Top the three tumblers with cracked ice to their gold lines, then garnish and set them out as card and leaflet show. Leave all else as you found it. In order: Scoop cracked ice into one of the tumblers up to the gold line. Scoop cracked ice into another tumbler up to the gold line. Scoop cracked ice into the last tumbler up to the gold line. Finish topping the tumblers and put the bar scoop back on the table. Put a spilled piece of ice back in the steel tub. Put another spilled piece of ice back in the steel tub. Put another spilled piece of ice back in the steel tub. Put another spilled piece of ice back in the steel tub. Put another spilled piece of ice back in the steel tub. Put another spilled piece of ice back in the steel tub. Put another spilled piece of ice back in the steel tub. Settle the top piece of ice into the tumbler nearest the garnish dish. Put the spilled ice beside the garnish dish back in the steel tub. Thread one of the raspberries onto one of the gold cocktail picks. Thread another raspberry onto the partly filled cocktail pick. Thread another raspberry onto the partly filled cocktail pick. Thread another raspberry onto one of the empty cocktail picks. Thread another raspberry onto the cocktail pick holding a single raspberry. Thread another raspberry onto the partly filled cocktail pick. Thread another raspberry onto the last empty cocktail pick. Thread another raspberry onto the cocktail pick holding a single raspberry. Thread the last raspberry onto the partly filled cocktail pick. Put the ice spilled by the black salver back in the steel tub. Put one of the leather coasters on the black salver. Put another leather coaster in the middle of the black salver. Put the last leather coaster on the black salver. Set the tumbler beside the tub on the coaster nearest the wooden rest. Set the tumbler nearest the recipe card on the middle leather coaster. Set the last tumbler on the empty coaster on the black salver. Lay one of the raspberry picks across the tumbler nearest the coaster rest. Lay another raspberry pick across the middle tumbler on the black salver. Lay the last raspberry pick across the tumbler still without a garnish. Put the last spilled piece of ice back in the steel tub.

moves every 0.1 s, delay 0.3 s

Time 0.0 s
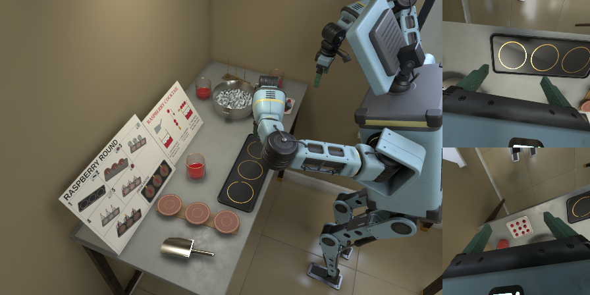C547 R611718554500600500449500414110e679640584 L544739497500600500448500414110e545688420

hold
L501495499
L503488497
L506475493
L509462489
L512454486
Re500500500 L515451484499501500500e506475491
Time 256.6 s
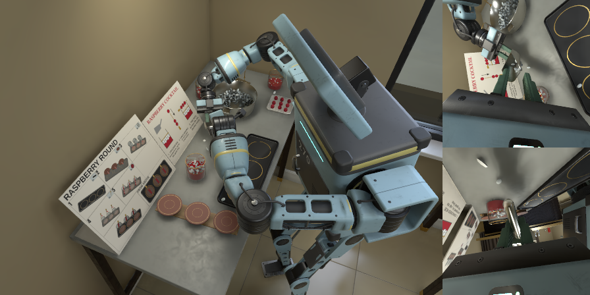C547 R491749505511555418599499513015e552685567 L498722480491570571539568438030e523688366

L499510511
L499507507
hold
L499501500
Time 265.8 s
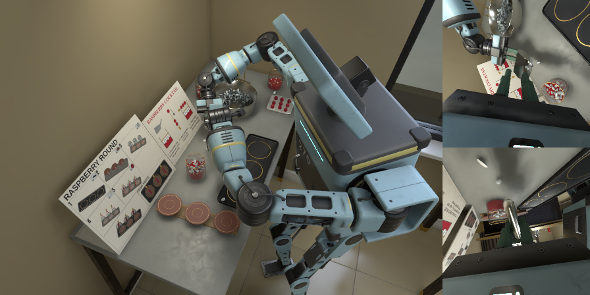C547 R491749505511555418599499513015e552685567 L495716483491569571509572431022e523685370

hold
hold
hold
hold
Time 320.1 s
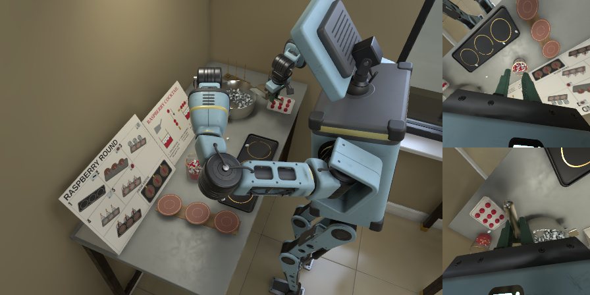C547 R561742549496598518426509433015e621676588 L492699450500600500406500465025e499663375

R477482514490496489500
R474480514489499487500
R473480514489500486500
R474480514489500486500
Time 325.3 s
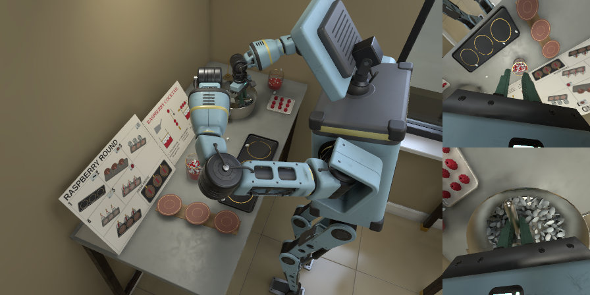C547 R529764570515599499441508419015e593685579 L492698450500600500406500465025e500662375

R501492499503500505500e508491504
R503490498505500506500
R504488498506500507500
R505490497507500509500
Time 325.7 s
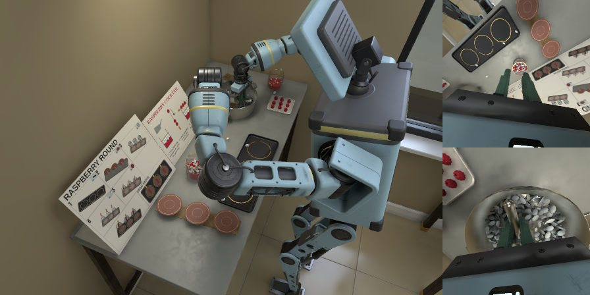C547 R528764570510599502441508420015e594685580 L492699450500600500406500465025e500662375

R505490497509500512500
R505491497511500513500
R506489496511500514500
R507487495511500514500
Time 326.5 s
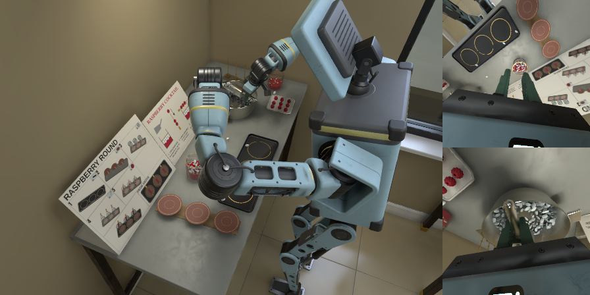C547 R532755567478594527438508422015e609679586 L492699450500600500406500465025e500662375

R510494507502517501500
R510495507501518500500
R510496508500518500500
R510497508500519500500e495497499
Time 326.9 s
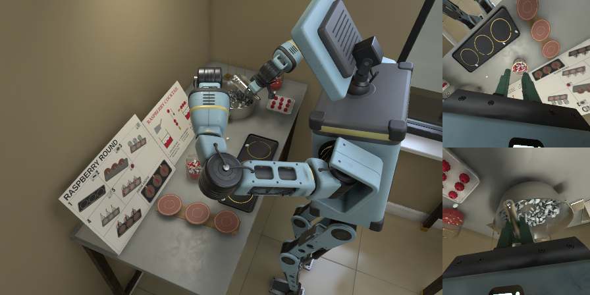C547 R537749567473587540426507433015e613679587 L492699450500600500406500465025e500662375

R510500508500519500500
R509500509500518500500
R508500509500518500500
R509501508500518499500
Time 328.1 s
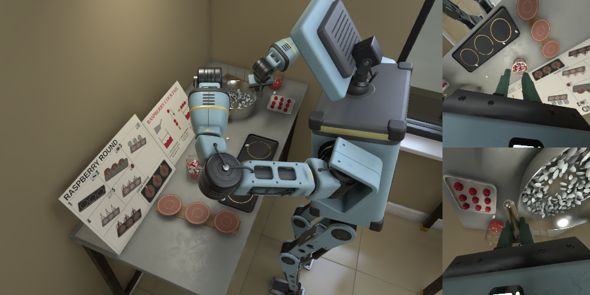C547 R546749575502587548401508490015e609679586 L492699450500600500406500465025e500662375

hold
R507500502
R516500503499500500500
R526501505497500499500
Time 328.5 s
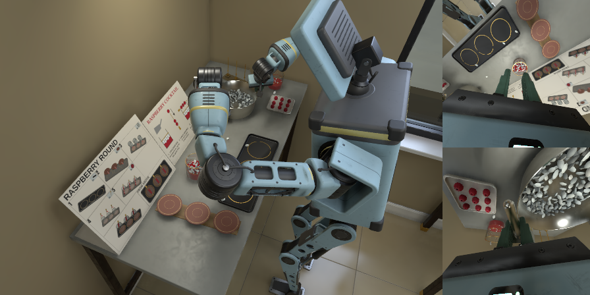C547 R546749575502587548401508490015e609679586 L492699450500600500406500465025e500663375

R535501507496500498500
R539502508496500497500
R539502507496501497500
R539502507495501498500
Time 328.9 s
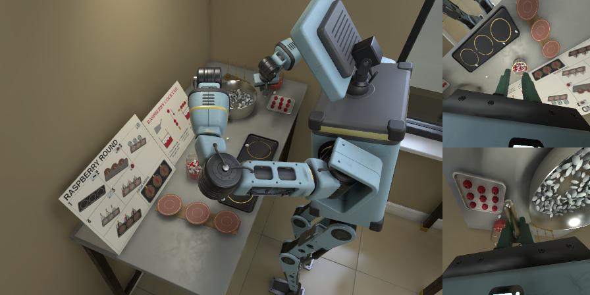C547 R555749577503589546401509490015e616679587 L492699450500600500406500465025e499663375

R538501507495500498500
R532500506494500498500
R523499505492501498500
R512497504489501497500
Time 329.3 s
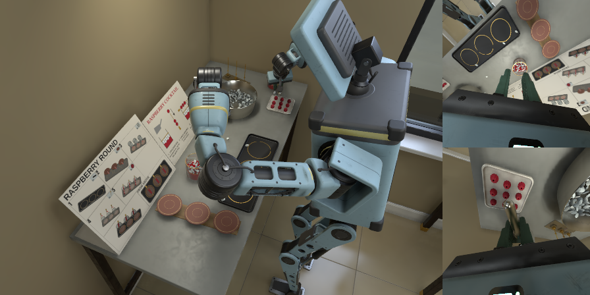C547 R570749580506591540401511490015e635681589 L492699450500600500406500465025e500663375

R504494503486500498500
R500492502485500499500
R499492502486500499500
R499492503487500498500
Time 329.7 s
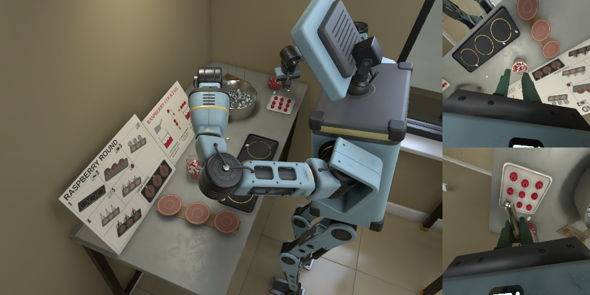C547 R581749583510596526402513488015e648681587 L492699450500600500406500465025e500663375

R499492504488500498500
R499492504489500499500
R500493504490500499500
R500494504491500499500
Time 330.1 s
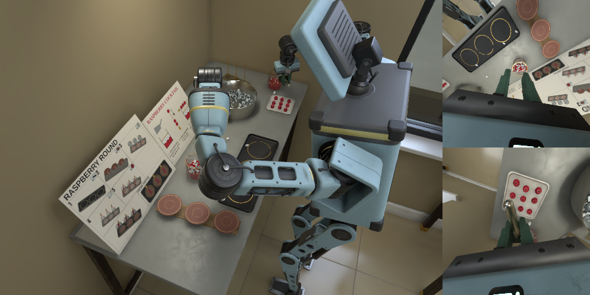C547 R581745584512599505402513485015e650681587 L492699450500600500406500465025e499663375

R499494503492500499500
R499494503493500499500
R499495503494500499500
R500496503494500499500
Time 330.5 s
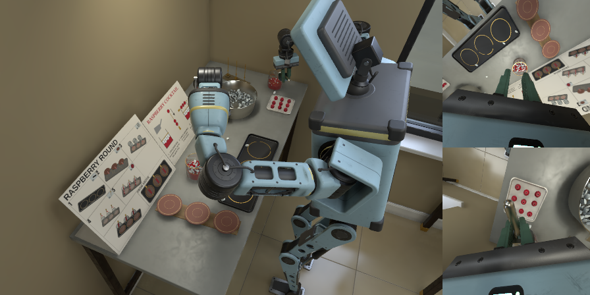C547 R581742586514598489402512484015e650680587 L492699450500600500406500465025e499663375

R500496503495500499500
R499496503495500500500
R499496504495500500500
R500496504495500499500e495496501
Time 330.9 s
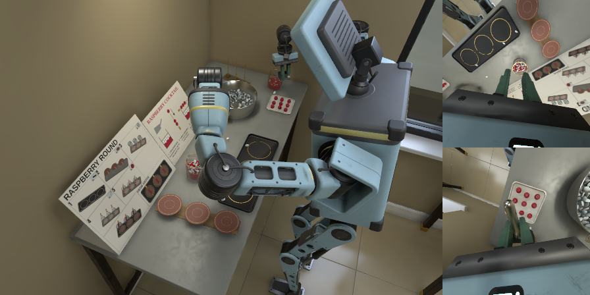C547 R580740587515597479402512482015e648680587 L492699450500600500406500465025e500662375

R500496503495500499500
R499496503495499500500
R500496503495500499500
R500496503495500499500
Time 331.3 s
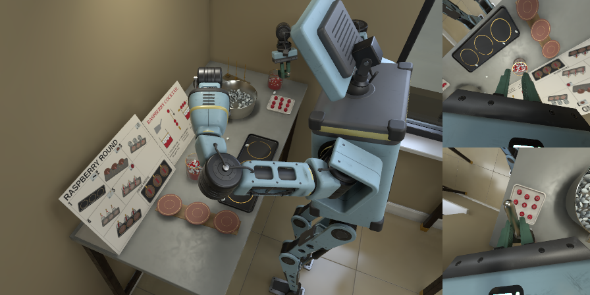C547 R580739589516595472402511481015e646679587 L492699450500600500406500465025e500663375

R499496504494500499500
R499495505494500499500
R499495505494500500500
R499495505494500500500
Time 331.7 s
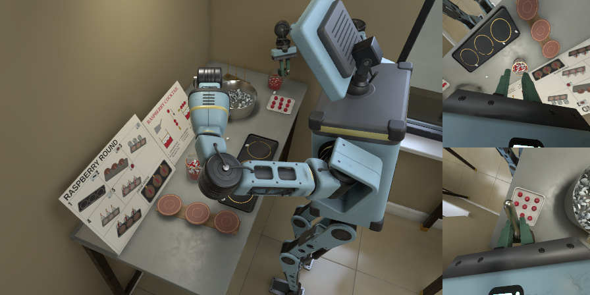C547 R580737590517592464403511480015e644679588 L492699450500600500406500465025e500662375

R499495505494500499500
R499495505494500499500
R500496504495500499500
R500497503496500500500
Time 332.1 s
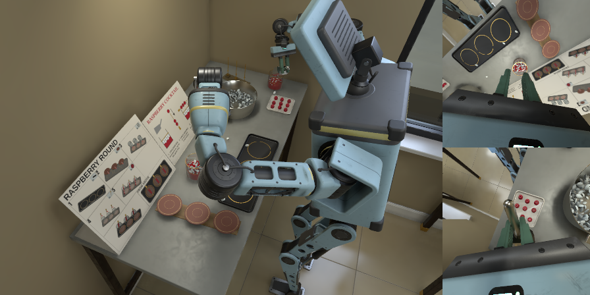C547 R580735592518588455403509479015e641679588 L492699450500600500406500465025e500663375

R500498502
R500498502499500499500
R500498501
R500499498503500500500
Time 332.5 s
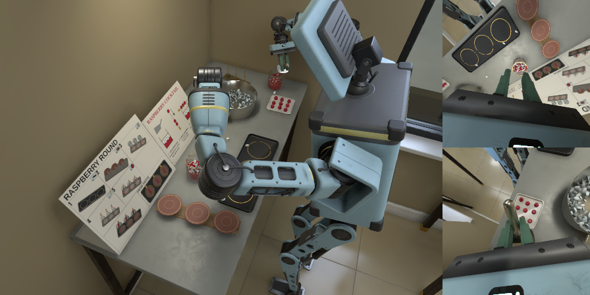C547 R580734594519584449403509479015e638679588 L492699450500600500406500465025e500663375

R500499495507500501500
R501500491512500502500
R502501488516500502500
R502503488518500502500
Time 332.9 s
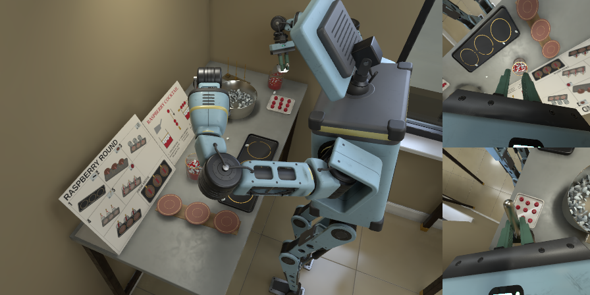C547 R580733594519585450403510479015e638678589 L492699450500600500406500465025e500663375

R502505489518500502500
R502508490518500502500
R501511490518500502500
R500512490517500502500
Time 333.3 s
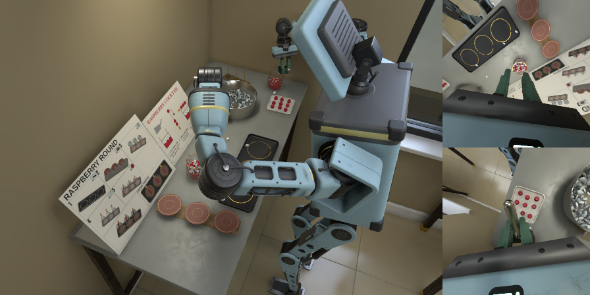C547 R580734589516595474402512481015e645678588 L492699450500600500406500465025e500662375

R496510489516499502500
R485507485512497502500
R471504481508494502500e469492505
R461502478505492501500
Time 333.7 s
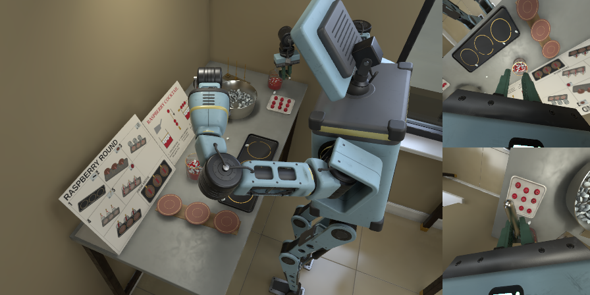C547 R580739584513599500402513484015e650679587 L492699450500600500406500465025e500663375

R455500475502491500500
R453500474501491500500
R453498475501491501500
R456497476499492500500
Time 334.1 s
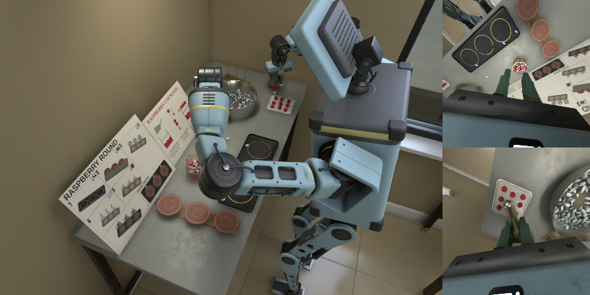C547 R567740575510599513404513476015e638677588 L492698450500600500406500465025e500662375

R460495479497493499500e457492490
R467490484492495497500
R474484489487498496500
R479482492484500495500
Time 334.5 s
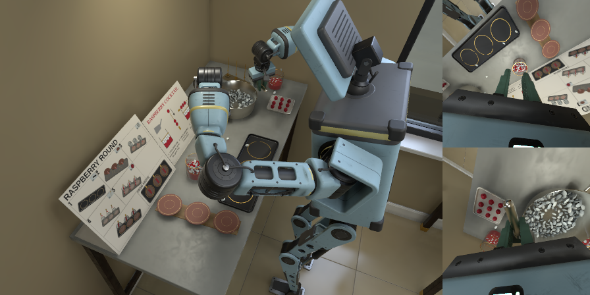C547 R546740564509599513408513464015e614674587 L492699450500600500406500465025e500662375

R480480493483500494500
R480479493483500493500
R481480493484499494500
R485484495488499495500
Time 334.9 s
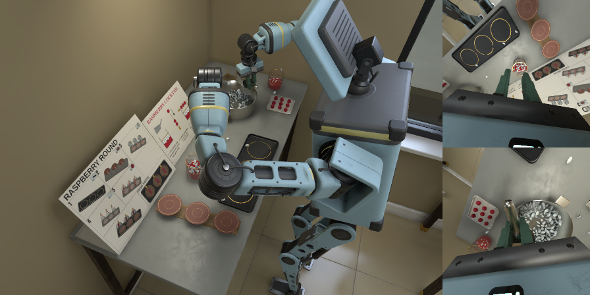C547 R535733559516598493410512459015e602672583 L492699450500600500406500465025e500662375

R491489497492500497500
R496495499496501499500
R499499500
R500500500500500500500
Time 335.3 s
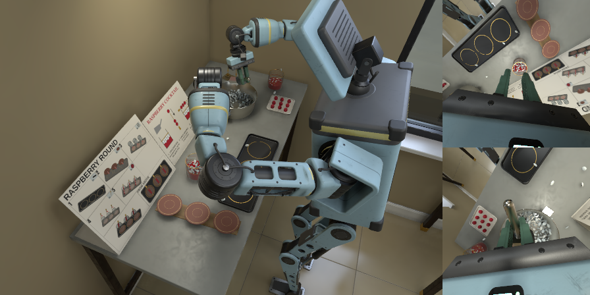C547 R528725557525593472411511456015e591673578 L492699450500600500406500465025e500662375

hold
hold
hold
R502507496499500499500
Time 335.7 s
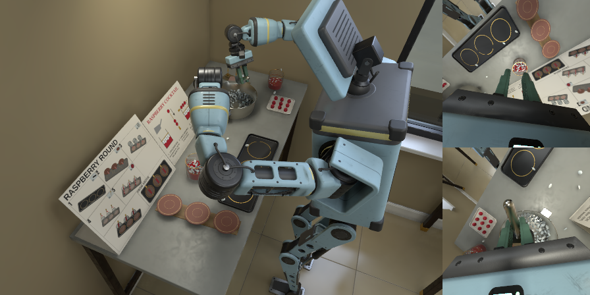C547 R527725557525592470411510456015e590673577 L492699450500600500406500465025e500662375

R504516491497500498500
R506525485495500497500
R507530482494499497500
R505528486494499498500e498513500
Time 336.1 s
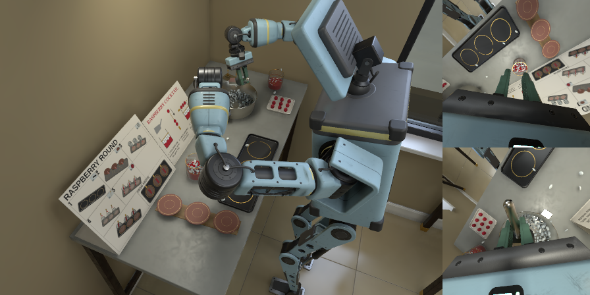C547 R528727555526591469411511456015e590674577 L492699450500600500406500465025e500662375

R503522492495500498500
R500516499496501498500
R498512503496500499500
R498511505496500499500
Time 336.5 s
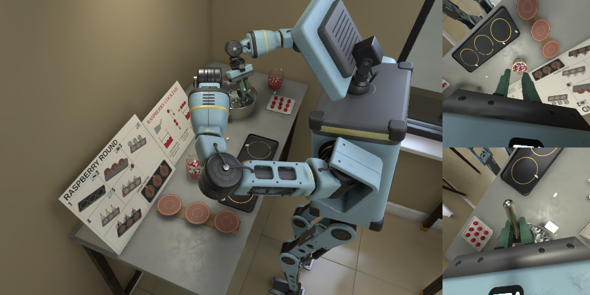C547 R530738549530587462412510454015e589680577 L492699450500600500406500465025e500662375

R498510505496500498500
R498509505
R497508505498500500500
R497508506499500500500
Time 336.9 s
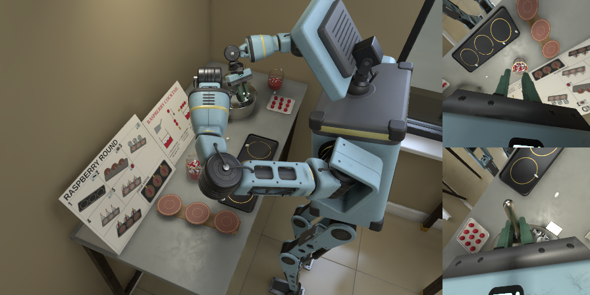C547 R530745550533584456412510454015e588684576 L492698450500600500406500465025e500662375

R498506506
R498505506
R498506506
R498506505
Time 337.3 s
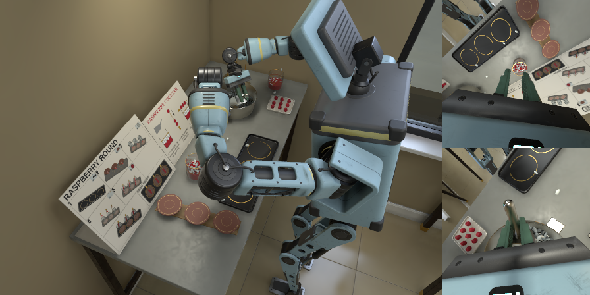C547 R529749553533582453412509453015e586687575 L492699450500600500406500465025e500662375

R497506505
R497506506502500501500
R498507506504500501500
R498509508506500503500
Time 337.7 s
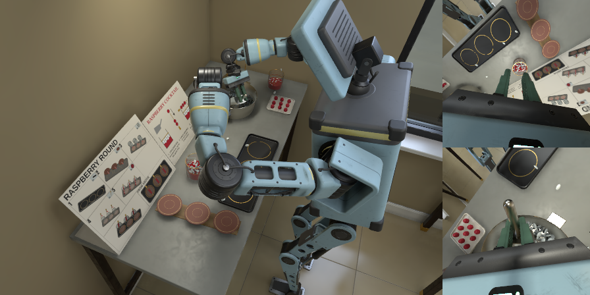C547 R528751555533582454412509453015e584688574 L492699450500600500406500465025e500662375

R497511509509500504500
R497513510510500504500
R497513510510500504500
R497512510510500504500
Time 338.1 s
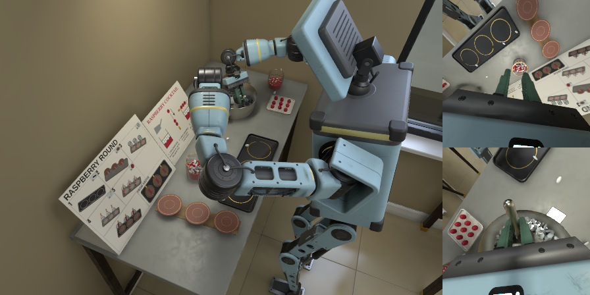C547 R527753557532585458412510454015e584688573 L492699449500600500406500465025e500662375

R497511509510500504500
R497511508509500504500
R498509506508500503500
R498508505506500503500
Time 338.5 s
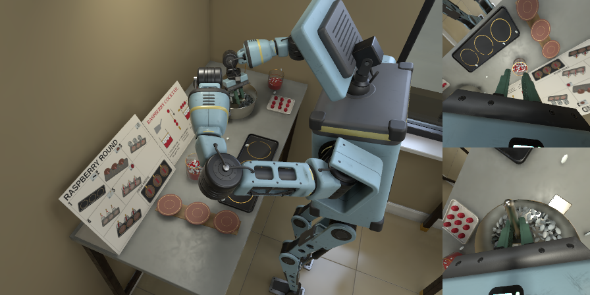C547 R525758561526593474411512455015e585687574 L492699450500600500406500465025e500662375

R498507505506501503500
R498507505505500502500
R498506505505500502500
R498507505505500502500
